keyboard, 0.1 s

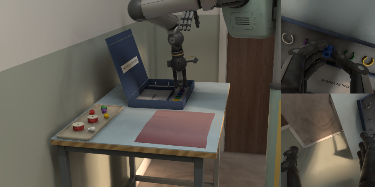R 275 237 2124, 0 100 0, -58 0 -81, 126, tips 0 -75 145, 23 74 147, 0 74 147, -23 74 147. L 180 484 1785, 10 99 4, -6 5 -100, 15, tips 0 15 144, 23 -11 145, 0 -18 147, -23 -11 144. Base. Camera 535, -1 28 96, 100 4 0

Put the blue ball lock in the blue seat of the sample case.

L> x15
